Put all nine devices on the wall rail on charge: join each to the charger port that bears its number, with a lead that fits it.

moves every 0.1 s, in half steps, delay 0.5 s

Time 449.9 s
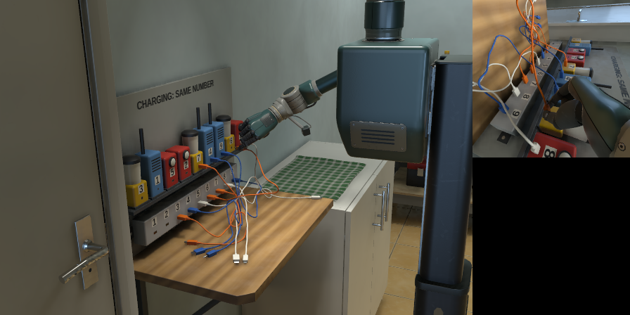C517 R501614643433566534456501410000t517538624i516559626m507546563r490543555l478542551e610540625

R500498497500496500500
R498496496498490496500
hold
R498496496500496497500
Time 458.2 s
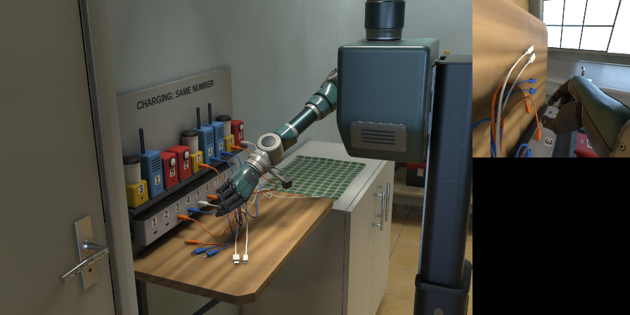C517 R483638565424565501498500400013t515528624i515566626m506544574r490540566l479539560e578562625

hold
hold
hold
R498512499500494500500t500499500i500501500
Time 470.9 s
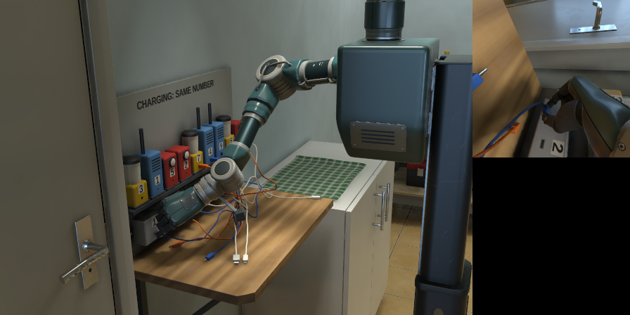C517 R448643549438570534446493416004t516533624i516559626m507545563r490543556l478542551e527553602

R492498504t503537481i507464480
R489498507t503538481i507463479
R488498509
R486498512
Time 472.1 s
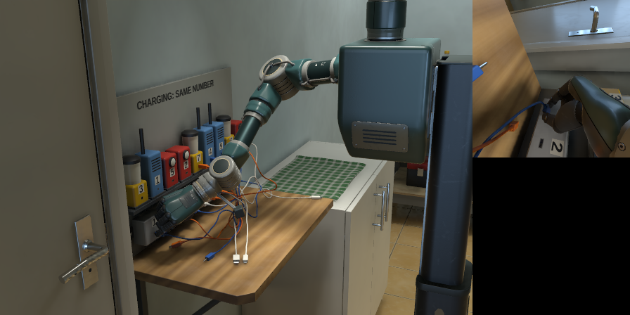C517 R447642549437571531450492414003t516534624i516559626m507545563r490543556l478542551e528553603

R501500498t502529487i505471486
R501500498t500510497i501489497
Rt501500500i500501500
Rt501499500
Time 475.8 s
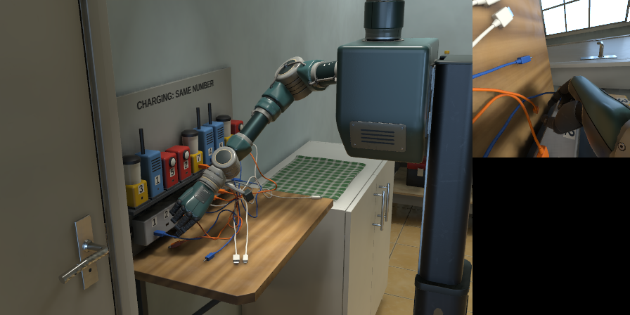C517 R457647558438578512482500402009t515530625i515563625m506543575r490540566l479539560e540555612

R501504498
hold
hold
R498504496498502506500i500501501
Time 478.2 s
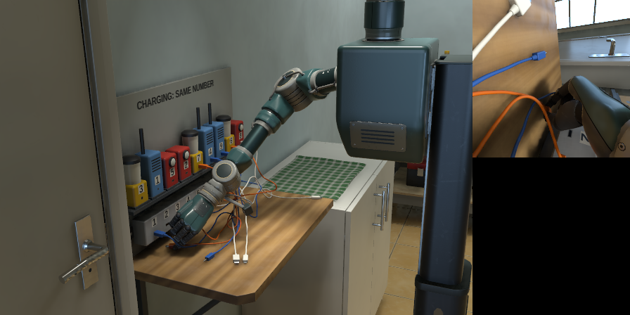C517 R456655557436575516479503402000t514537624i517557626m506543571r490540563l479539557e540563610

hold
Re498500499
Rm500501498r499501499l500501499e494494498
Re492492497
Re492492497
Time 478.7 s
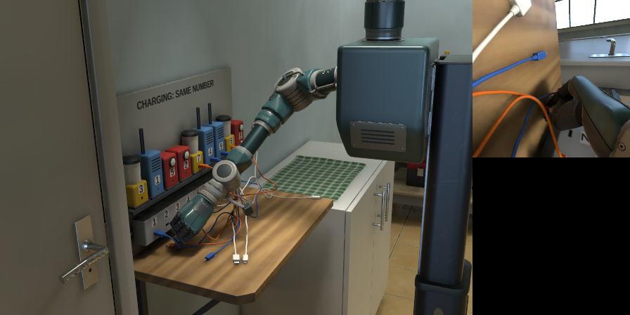C517 R456655557436576516479503402000t514537624i517558626m506543566r490540559l479540553e540563610

Rm500501499r500501499l500501499e487486494
Re479478491
R501500496e471470485
R504494495e468462482
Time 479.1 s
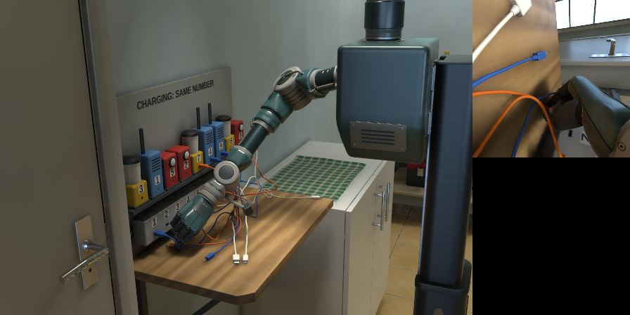C517 R456655558436575516479503402000t514537624i517558626m506544564r490541557l479541552e539562610

R508480493e476456489
R511462493499498502500e496460505
R511446493496496502500
R509442492494496498500
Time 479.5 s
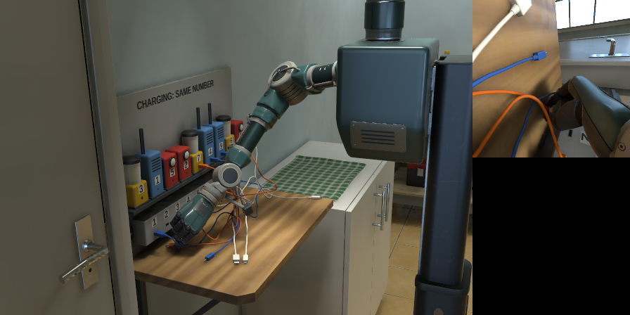C517 R456655558436575516479503402000t514537624i517558626m506545563r490542556l478542551e535558608

R507448485497492490500e536498528
R504454485501492486500e554536535
R503454492505494484500e552542531
R508454486506494482500
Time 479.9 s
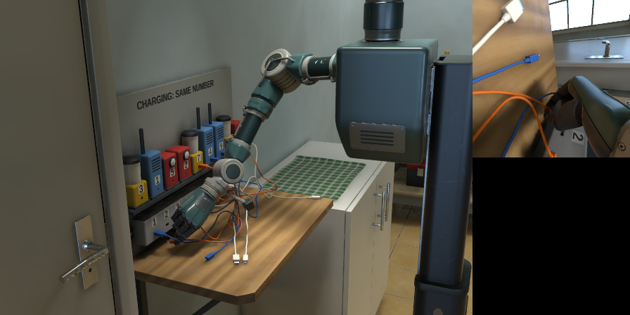C517 R457650557436575514480502402000t514537624i517558626m506545563r490542556l478542551e531549606

R508456473514498483500e470442484
R504456465522502485500e449418470
R504460465524508489500e463444473
R506468467522516497500e481492485
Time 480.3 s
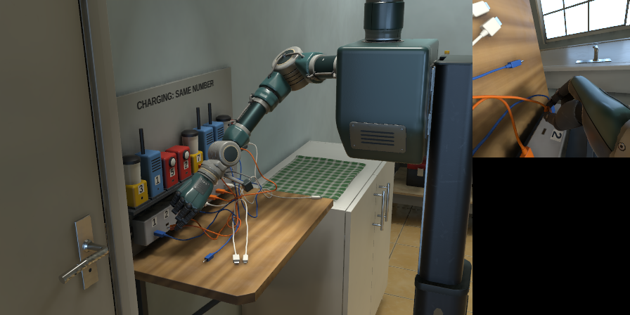C517 R458638556442581511485503401000t514537624i517558626m506545562r490542556l478542551e541549614

R505468468519522505500e489520491
R500468467517526511500
R496470463511532521500
R494472465505530527500
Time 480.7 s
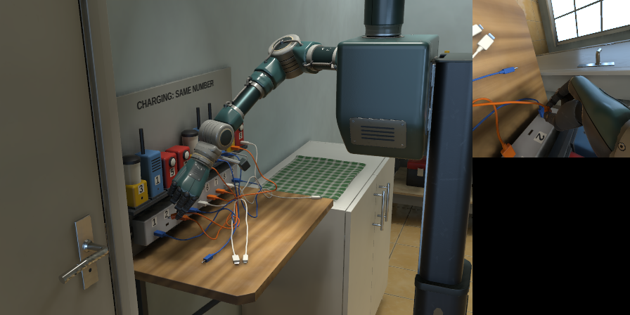C517 R459630551451584521486516402000t514537624i517558626m506545562r490542556l478542551e535539611

R496484479501518518500
hold
hold
hold
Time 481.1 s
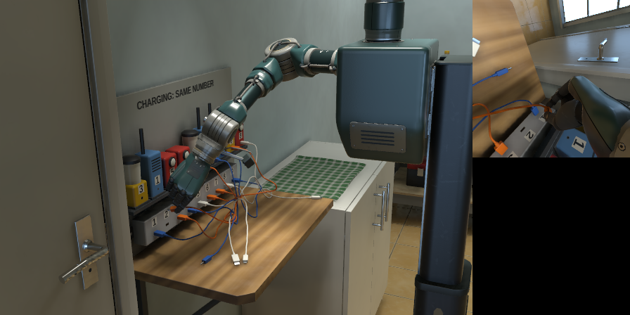C517 R459623546452578540468528409000t514537624i517558626m506545562r490542556l478542551e532541608

R502500497
hold
R504500495
hold
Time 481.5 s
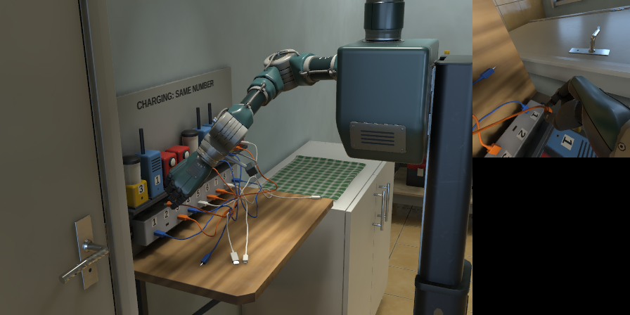C517 R458620543449572547455524414000t514537624i517558626m506545562r490542556l478542551e532548607

hold
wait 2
R492490484492514517500
R483480474485526532500
R472478468484524533500
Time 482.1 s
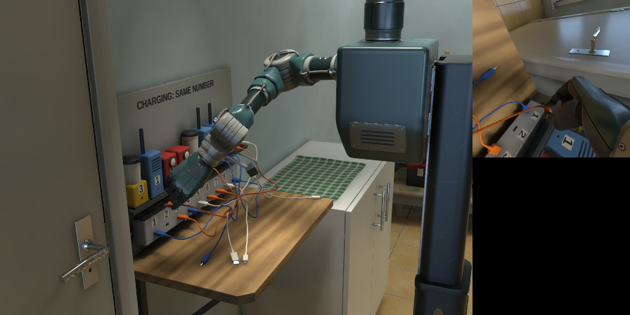C517 R458620543449572547456524414000t514537624i517558626m506545562r490542556l478542551e532548607

R463478466488516529500
R464484469492508519500
R470488479497502510500
R484492488
hold
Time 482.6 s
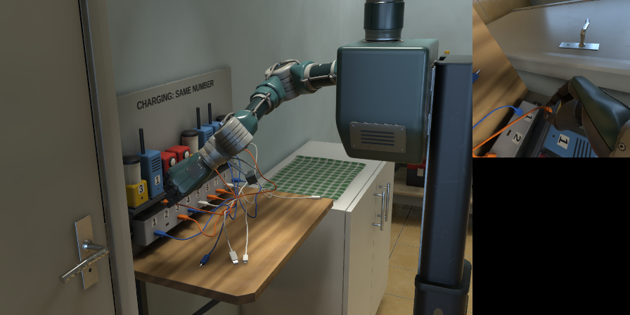C517 R456617540444568548443511418000t513537624i517558626m506545562r490542556l478542551e532555606

hold
hold
hold
hold
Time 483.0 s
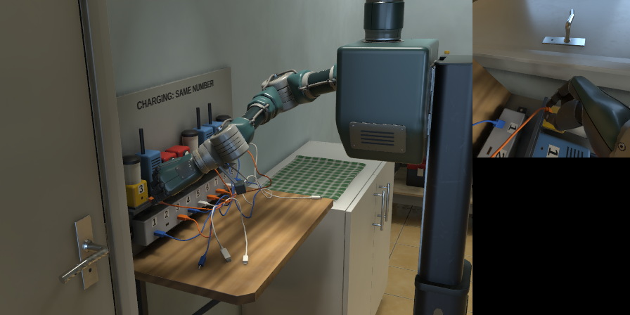C517 R448614534439563548438500421000t513537624i517557626m506545562r490542556l478542551e530562602

hold
hold
Rt507526489r500501500
hold
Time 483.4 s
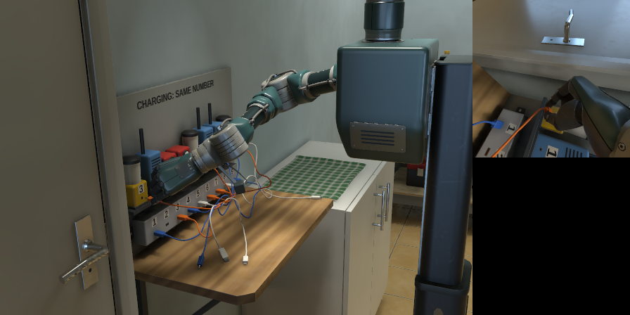C517 R448614534439563547439500421000t513537624i517557626m506545562r490542556l478542551e529562601

hold
hold
hold
hold
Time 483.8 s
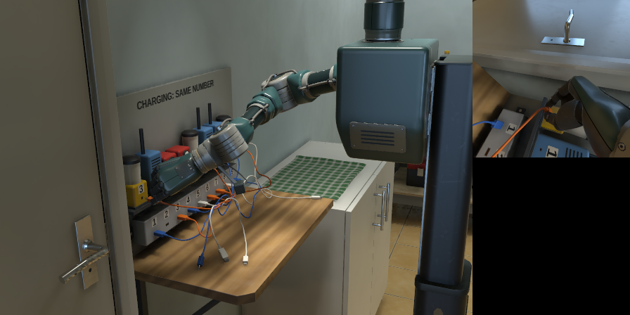C517 R448614534439563547439500421000t513537624i517557626m506545562r490542556l478542551e529562601

hold
hold
hold
hold
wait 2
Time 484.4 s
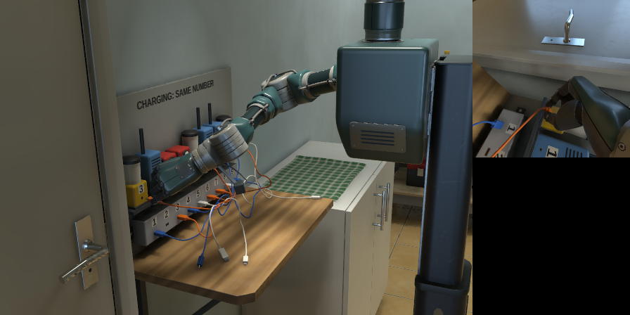C517 R448614534439563547439500421000t513537624i517557626m506545562r490543556l478542551e529562601

R493498502494504488500
R488494506489508479500
R489494504492506484500
hold
hold
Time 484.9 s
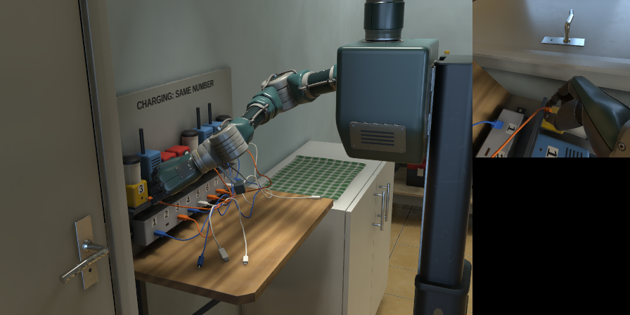C517 R448614534439563547439500421000t513537624i517557626m506545562r490543556l478542551e529562601

R502498497
hold
hold
hold
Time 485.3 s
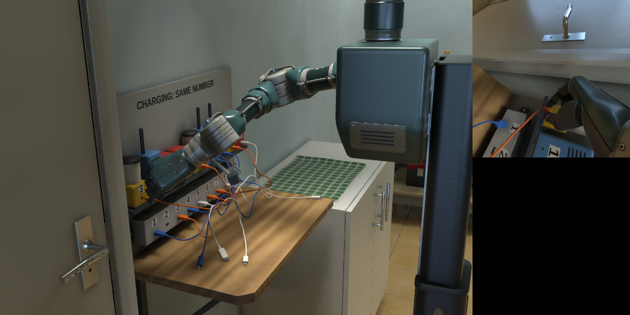C517 R446614536448572546436503423000t513537624i517557626m506545562r490543556l478542551e528559601

hold
hold
hold
hold
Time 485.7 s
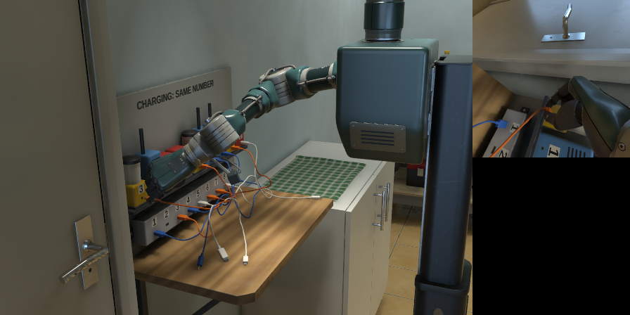C517 R447614536448572546436502423000t513537624i517557626m506545562r490543556l478542551e528559601

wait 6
R500500497
R498500499
R496500499
R496500499
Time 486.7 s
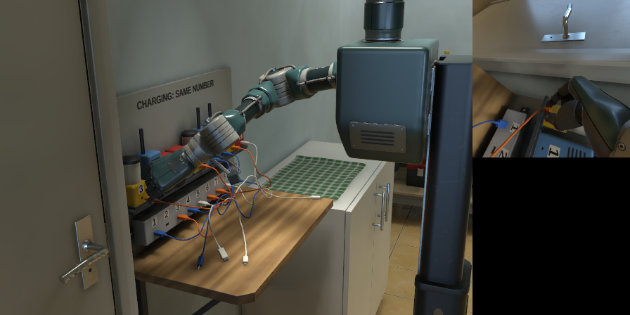C517 R447614536448572546436502423000t514537624i517557626m506545562r490543556l478542551e528559601

R497498498
R498498499
R497498500e498494499
R494500501e497494498
R494500501t507527489e498496499
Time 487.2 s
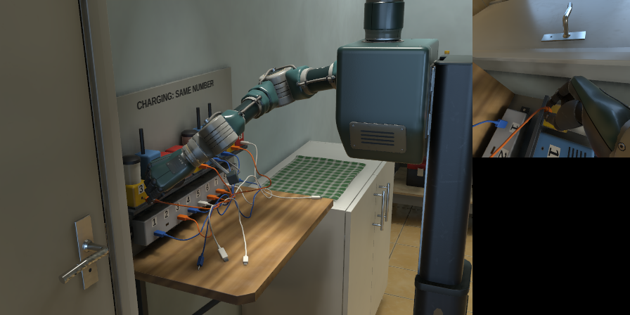C517 R446614536448572546436502423000t514537624i517557626m506545562r490543556l478542551e528559601

Re498498499
hold
R498500499
hold
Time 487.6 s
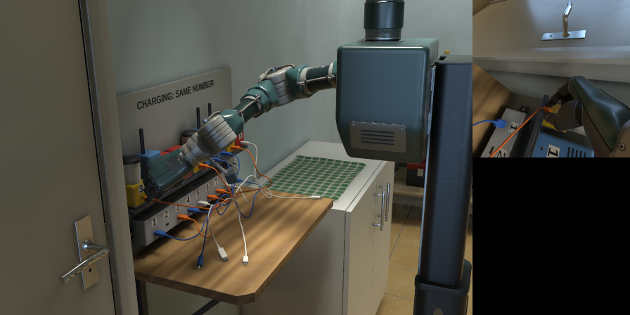C517 R445614536448572546436502423000t514537624i517557626m506545562r490543556l478542551e528558601

hold
hold
hold
hold
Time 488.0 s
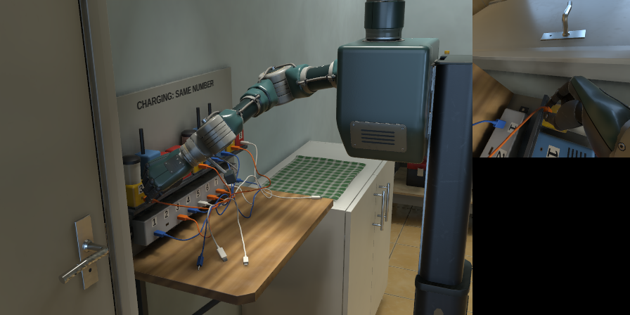C517 R445614536448572546436502423000t515537625i517557626m506545562r490543556l478542551e527558601

hold
hold
hold
R499498502498498496500
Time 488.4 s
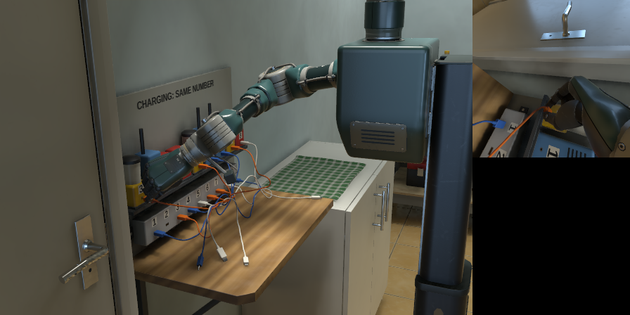C517 R445614536448572546436502423000t515537625i517557626m506545562r490543556l478542551e527558601

R498498503498496493500t506536481i506465480
R495498506498496496500t507538479i507463478
R492498507t507539479
R491498508
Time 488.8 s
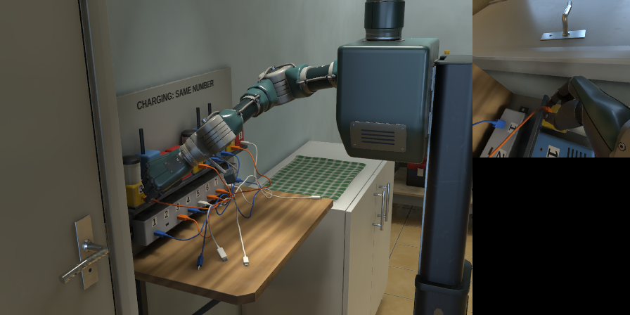C517 R445614536448572546436502423000t515537625i517557626m506545562r490543556l478542551e527558601

R490500510
R489500511
R487500513
R484500513
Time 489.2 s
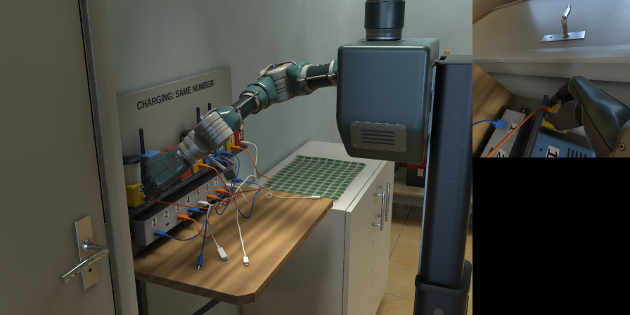C517 R444614537449574543438503421000t515537624i516557626m506545562r490543556l478542551e528556602

R483500515
R482500516
R484500513
R484500513
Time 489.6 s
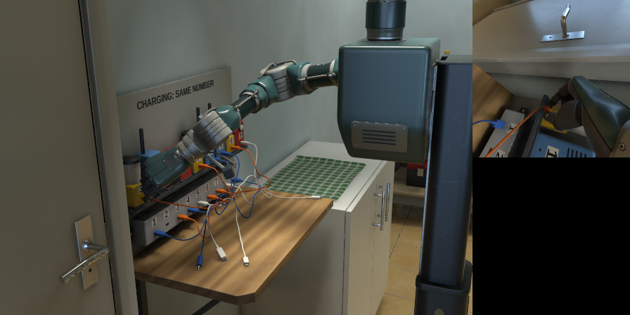C517 R444613537449575542439503421000t515537624i516557626m506545562r490543556l478542551e528555602

Rt504539479
R486500514i508462477
hold
R487500513
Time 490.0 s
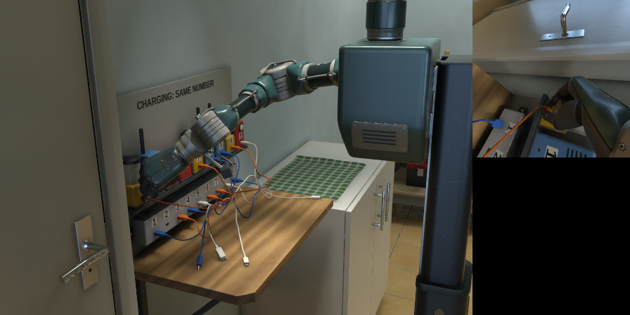C517 R443613538449575542439503421000t516537625i516557626m506545562r490543556l478542551e528555602

R495500506
R503500500t503530486i505470485
R501500498t501511496i501489496
Rt501499500i500501500
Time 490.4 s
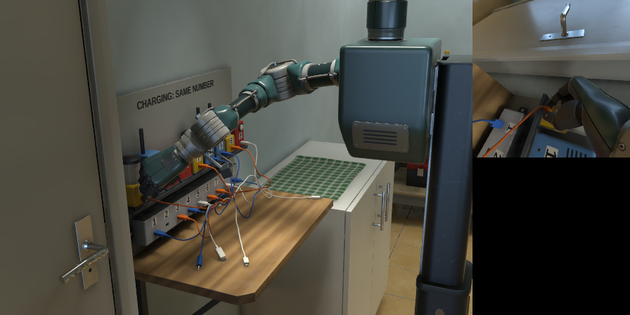C517 R443613538449575542439503421000t516537625i516557626m506545562r490543556l478542551e527555602

Rt501499500i500501500
Rt501499500i500501500
Rt501498500i500501500
Rt500495499i499504499m500500502r500499501l500499501
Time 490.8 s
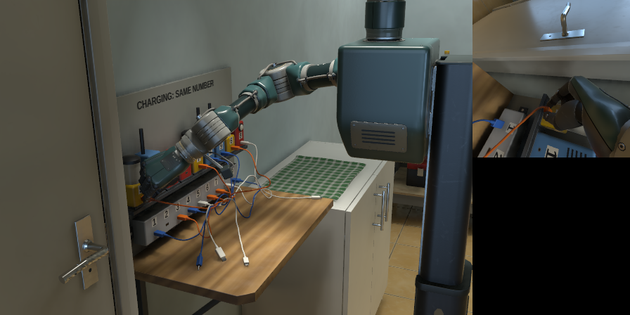C517 R443614537449574543438503421000t515537625i517557626m506545562r490543556l478542551e528556602

Rt500494500i499506499r500499502
Rt500496500m500499505r500498506l501498505
Rt499499500i499502500m500498508r500499504l500499504
R502500497i500499500m500499505r500497504l501499506
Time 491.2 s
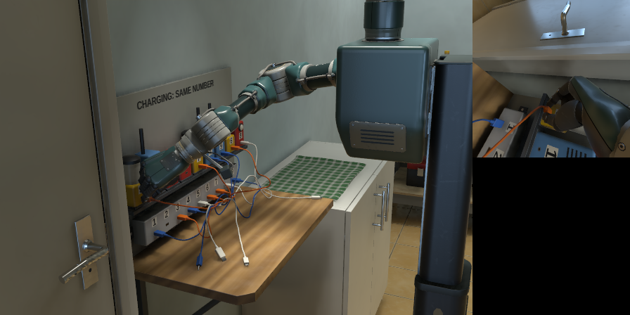C517 R443613538449574543438503422004t516534625i516560626m506545562r490543556l478542551e528556602

Rr500498503
Rm500500502r500499503l501499503
Rm500499503
Rm500499503r500501501l500500501
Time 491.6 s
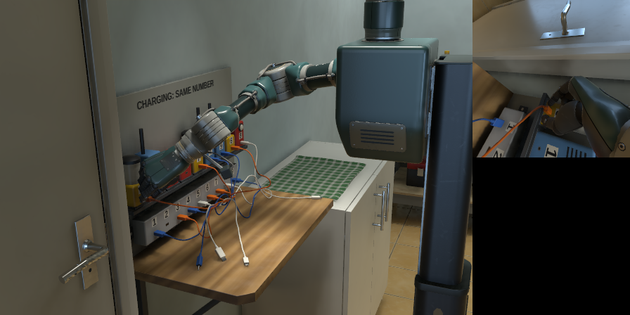C517 R443613538449574543438503422011t516529624i515566625m506545566r490541560l478540554e528556602

R501498496m500500502r500501501l500500501
R505494494r500501501
R510486490r500501502
R518476484
R527470478500498500500t500498500i499502500
R548472474499490502500e512484514
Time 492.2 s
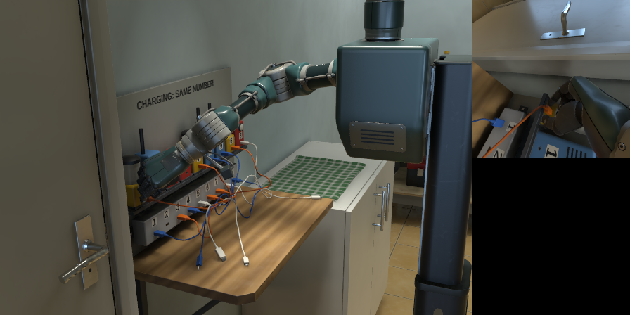C517 R443614538449574543438503422009t515529624i516564625m507543573r490539564l479539559e528556602

R570480476498480503500t500498500e531488532
R582488480493466512500i500501500e558504549
R581496485490456520500
R574502490491450524500
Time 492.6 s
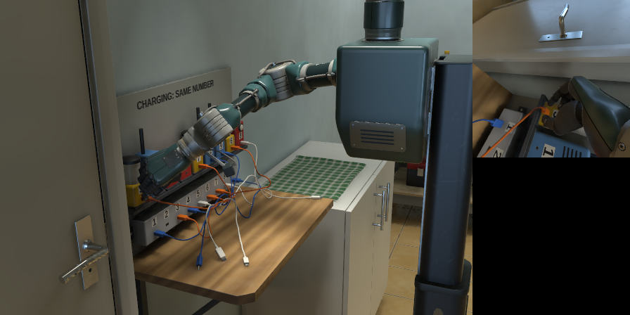C517 R445611536449574543438503422010t515529624i516564625m507543574r490540566l479539560e528555602

R567508492493448525500
R563512494497446523500
R561518497503446522500
R556520500508446519500
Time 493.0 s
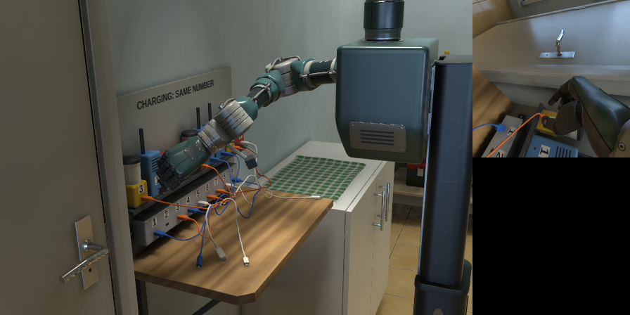C517 R458606531440573533450498413013t515527624i515566625m507543574r490541566l479539560e534553608

R552522502512444517500
R543522503516444515500
R539522505520446513500
R533520506524448511500
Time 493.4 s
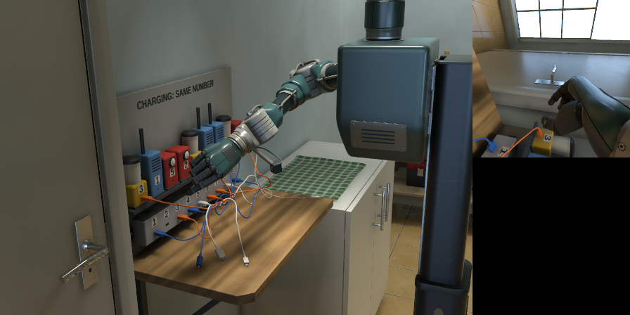C517 R472607529421561502488488401013t515527624i515566625m507543574r490541566l479539560e553557619

R529520505527448511500
R523520506528448509500
R521518506529450508500
R515516507532450508500
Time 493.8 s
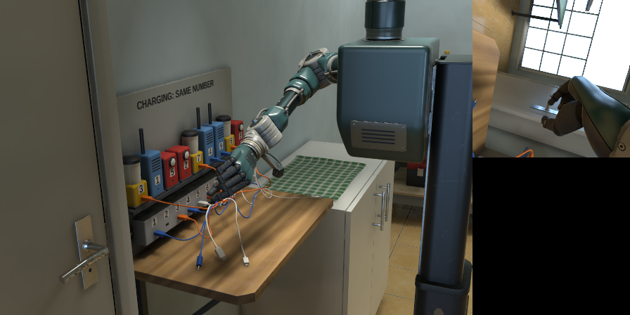C517 R485611528419550470534499406013t515527624i515566625m507543574r490541566l479539560e556545622

R512516507533450506500e443444455
R509516507535450504500e453460460
R508514506535452504500e459476465
R502514507535452504500e459484465
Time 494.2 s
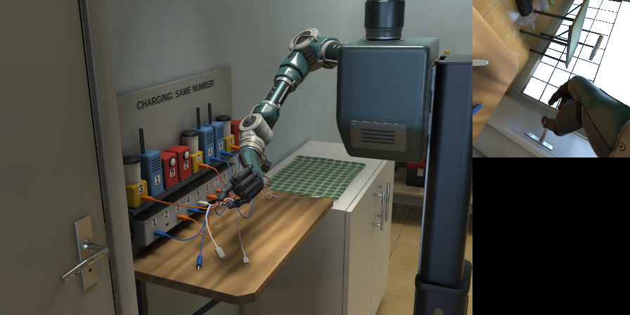C517 R491615529428550452563517424013t515527624i515566625m507543574r490541566l479539560e550534619

R502516507538452504500e459494465
R499518507539454503500e457498461
R498518506537456501500e457508461
R495522506538456500500e459520465
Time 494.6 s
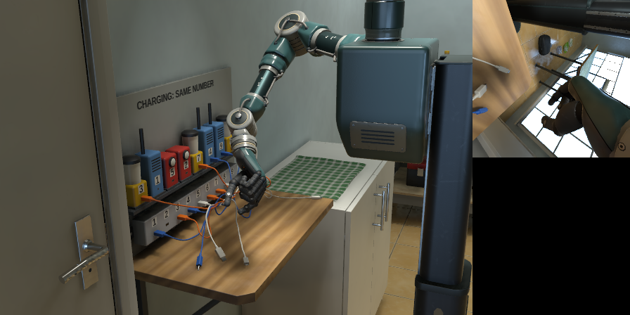C517 R495618530446560441584535458013t515527624i515566625m507543574r490541566l479539560e539523611

R495526509541458499500e452518452
R495532509542458498500e447516441
R492536507542460498500e450532443
R488540506545462497500e452552442
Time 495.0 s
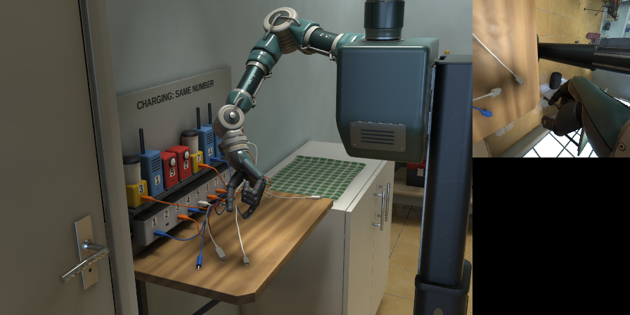C517 R496622532465574442590543500013t515527624i515566625m507543574r490541566l479539560e530521603

R483544509545468497500e456570443
R471550511537486496500e469580458
R462550513524504499500
R463540514514514501500e497572490
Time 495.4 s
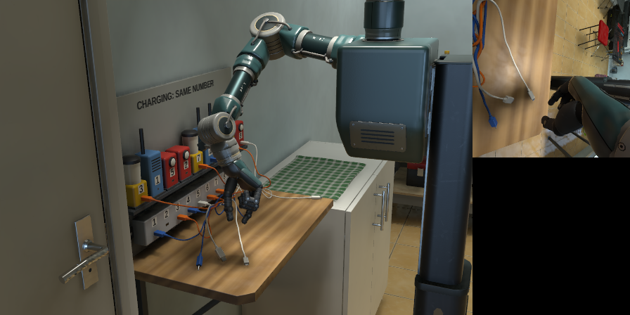C517 R496629535482589458584536541013t515527624i515566625m507543574r490541566l479539560e520524593

R472524513509514502500e508566506
R488512509
hold
R501500496
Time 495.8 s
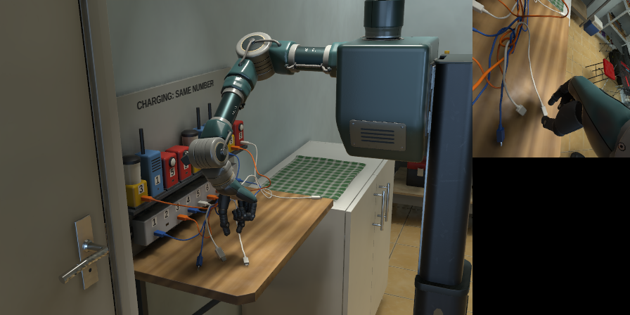C517 R491638539491598484573517566013t515527624i515566625m507543574r490541566l479539560e512538582

hold
hold
hold
hold
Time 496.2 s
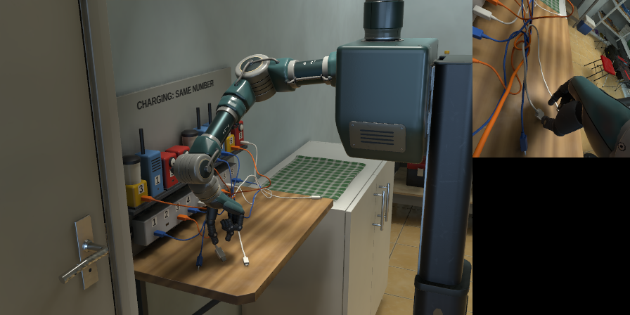C517 R485645542491599492578512561013t515527624i515566625m507543574r490541566l479539560e512549581

R500498497
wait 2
R501500498
hold
R498508499493500499500e509516512
R492524497482500496500e516542518
R492532497481500495500e519548518
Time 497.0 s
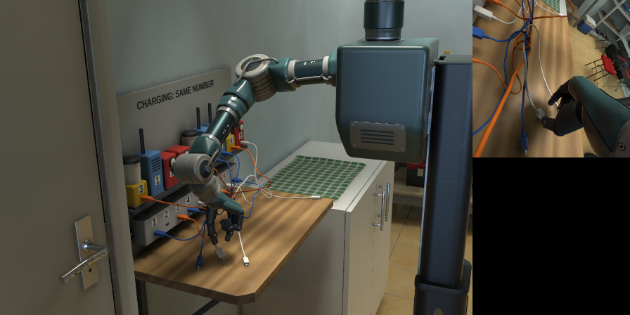C517 R485645542490599492578513561013t515527624i515566625m507543574r490541566l479539560e512549581

R497528498
R500520497
R502514497
R502508497
hold
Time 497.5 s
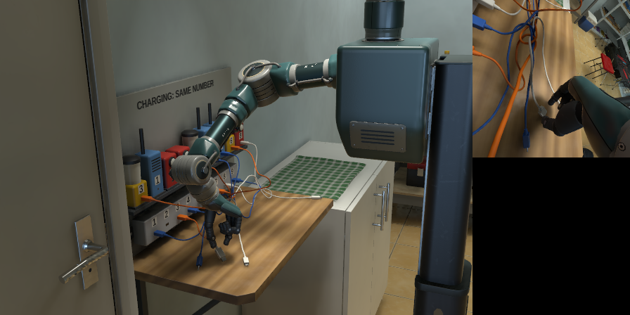C517 R484648542492598484578516560013t515527624i515566625m507543574r490541566l479539560e514553583

hold
Rt500503500i500497500
Rt500505500i500495500
hold
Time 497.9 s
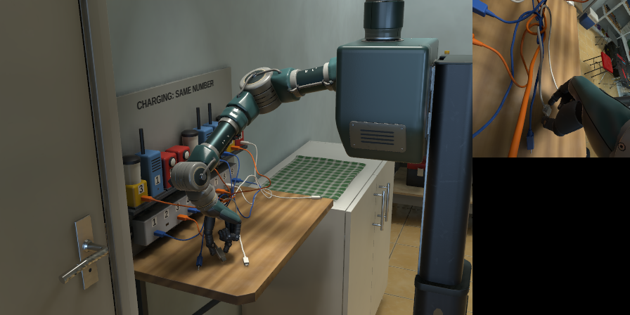C517 R484652541493598481578517560013t515527624i515566625m507543574r490541566l479539560e515558584

Rt500504500i500495500
Rt500504500i500495500
Rt501504499i501495499r500500499
Rt502514495i503486494m500500498r500500497l500500498
Rt502523491i504478490m500500497
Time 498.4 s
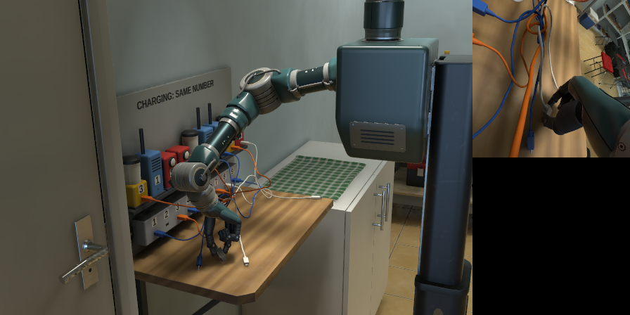C517 R484652542493598481578517560008t515530624i515563625m507543574r490541566l479539560e515558584

Rt503524490i504477489m500500497r500500497l501500497
Ri504477490m500500497r500500497
Rt503523491m500500497l501501497
Rm500500497r500500497
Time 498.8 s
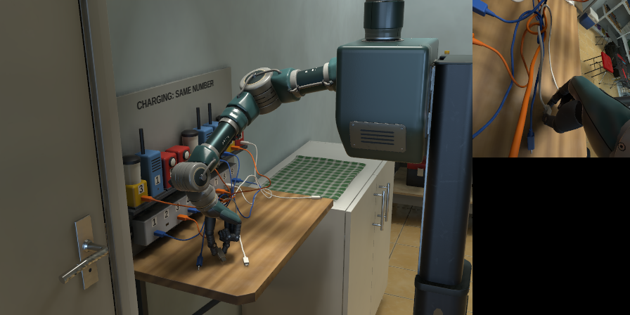C517 R484652542493598481578517560005t515532625i516561626m507543574r490541566l479539560e515558584

Rm500500497l500500498
R504498498m500500497r499500497l500500498
R515482494500502500500
R526462490500506500500t505522491m500500497r500501497l500501498
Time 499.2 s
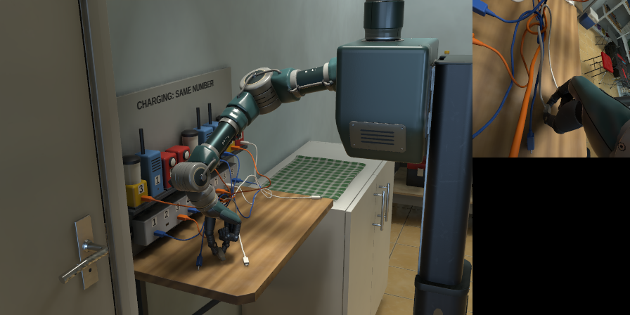C517 R484652542493598481578517560003t515534623i518560625m507543570r491541562l479539556e515558584

R529450489500524497500
R525448491497542495500
R518454496495554493500t506522491m500501499r499501499l500501499
R514460498495556493500
